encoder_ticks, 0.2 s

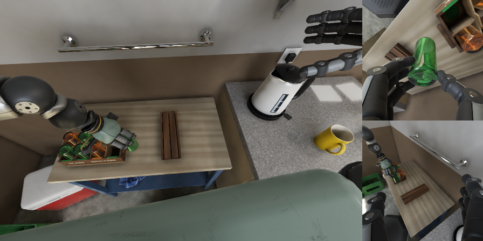R joints 70 135 -50 136 -16 52 -171, 353 -327 544, 57 69 -44, 79 -61 7, 126, tips 0 -75 145, 23 74 147, 0 74 147, -23 74 147. L joints 105 55 -111 135 -60 -7 26, 422 150 201, 18 -28 -94, 78 62 -4, 45, tips 0 32 144, 23 -21 146, 0 -31 147, -23 -19 146. Torso joints 753. Base. Camera 122 -14 707, 54 -10 -83, -19 -98 0
2848,3581,1484,3593,1871,2635,104,126,0,-75,145,23,74,147,0,74,147,-23,74,147,3238,2673,789,3585,1368,1966,2349,45,0,32,144,23,-21,146,0,-31,147,-23,-19,146,753,0,0,2048

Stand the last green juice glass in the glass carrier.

2848,3580,1486,3593,1870,2635,104,126,0,-75,145,23,74,147,0,74,147,-23,74,147,3248,2781,785,3565,1349,2008,2231,31,0,12,139,23,-9,143,0,-19,144,-23,-9,143,753,0,0,2048
